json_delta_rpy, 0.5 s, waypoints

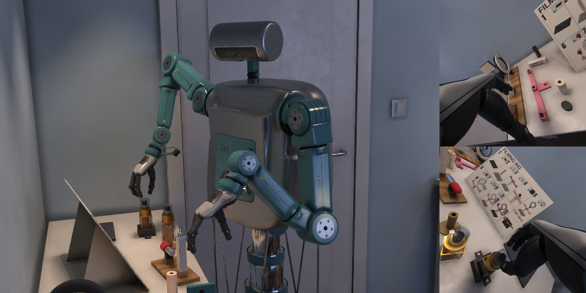R 205 -450 163, 0 0 -100, 99 15 0, 33, tips 15 22 124, 24 70 125, 6 71 125. L 359 201 207, 0 0 -100, -100 0 0, 96, tips 15 12 123, 21 -106 124, 4 -106 125. Base. Camera 1110 1307 735, -57 -80 -20, -81 59 -3

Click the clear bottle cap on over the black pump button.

{"right": {"position": {"x": -0.2, "y": 0.2, "z": 75.2}, "rotation": {"roll": 0.1, "pitch": 0.0, "yaw": 0.0}, "grip": 0.81, "thumb": {"thumb_x": -0.1, "thumb_y": -23.0, "thumb_z": 0.1}, "index": {"index_x": 0.0, "index_y": 23.6, "index_z": 0.2}, "middle": {"middle_x": 0.0, "middle_y": 23.8, "middle_z": 0.2}}, "left": {"position": {"x": 0.0, "y": 0.3, "z": -0.2}}, "base": {"forward": -0.1, "left": 0.0, "turn_left": 0.0}}
